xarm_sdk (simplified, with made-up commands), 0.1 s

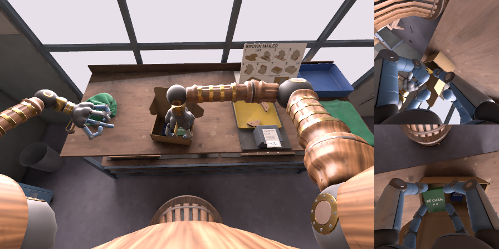R 533 22 140, 0 -1 -100, 82 57 0, 68, tips 0 -43 176, 37 -2 174, 2 45 177, -48 -1 177. L 553 386 173, -12 -76 -64, 11 63 -77, 15, tips 0 0 178, 34 0 132, 0 -34 132, -34 0 132. Base. Head -2 59. Camera 104 0 909, 52 -2 -86, -3 -100 0
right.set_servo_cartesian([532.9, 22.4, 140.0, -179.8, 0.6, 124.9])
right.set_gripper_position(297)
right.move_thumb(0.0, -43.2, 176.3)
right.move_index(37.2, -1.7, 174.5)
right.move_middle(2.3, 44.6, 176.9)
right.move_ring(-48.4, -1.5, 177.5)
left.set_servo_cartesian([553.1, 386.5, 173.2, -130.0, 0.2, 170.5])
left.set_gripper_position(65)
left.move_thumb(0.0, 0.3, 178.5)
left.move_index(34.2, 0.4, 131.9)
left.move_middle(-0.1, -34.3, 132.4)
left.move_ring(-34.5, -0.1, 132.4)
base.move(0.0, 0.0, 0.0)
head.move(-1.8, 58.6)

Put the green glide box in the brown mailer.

right.set_servo_cartesian([563.1, 30.0, 115.1, -177.8, 2.3, 125.4])
right.set_gripper_position(229)
right.move_thumb(-1.0, -42.8, 176.2)
right.move_index(36.8, -1.8, 174.6)
right.move_middle(-8.7, 30.6, 171.9)
right.move_ring(-30.5, 8.5, 171.4)
left.set_servo_cartesian([553.7, 387.1, 172.5, -130.0, 0.2, 170.6])
left.move_index(34.3, 0.3, 131.8)
left.move_middle(-0.1, -34.4, 132.6)
left.move_ring(-34.6, -0.1, 132.3)
base.move(-0.1, 0.1, 0.0)
